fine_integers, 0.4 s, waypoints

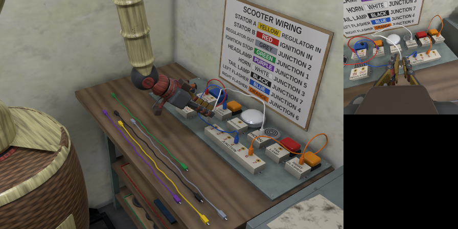R -94 -655 146, -31 -71 -63, -91 41 -1, 11. Base. Camera -707 133 806, 58 -59 -56, -71 -71 0
-9420,-65481,14619,12616,-19600,6175,1083,0,0,0

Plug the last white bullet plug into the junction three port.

-14725,-67952,12119,12343,-16703,8785,0,61,-32,1
